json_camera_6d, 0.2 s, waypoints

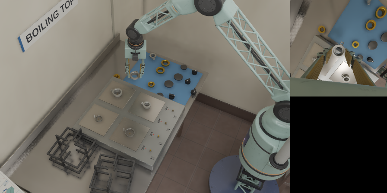R -63 -140 1930, -5 62 78, 100 3 4, 57. Camera 2376, 3 -63 -78
{"arm": {"position": [-0.063, -0.140, 1.930], "rotation": [-0.003, -0.781, 0.625, 0.999, 0.027, 0.038], "gripper": 0.057}}

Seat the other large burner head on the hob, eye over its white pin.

{"arm": {"position": [-0.066, -0.105, 1.873], "rotation": [-0.227, -0.762, 0.606, 0.973, -0.156, 0.169], "gripper": 0.048}}
